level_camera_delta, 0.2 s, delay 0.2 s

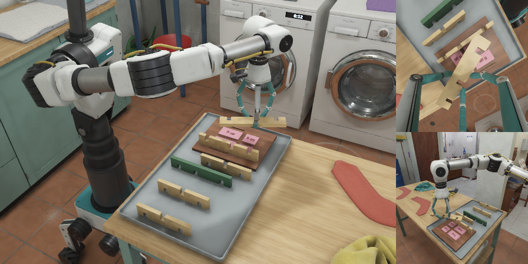R 153 741 989, 0 100 -4, 6 4 100, 45, tips 0 -34 199, 21 15 199, -23 15 199. Base. Camera 857, -2 62 78, 100 4 0

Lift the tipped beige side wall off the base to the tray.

R487500437513401506485t500508498i498494499m502495499 B500500500
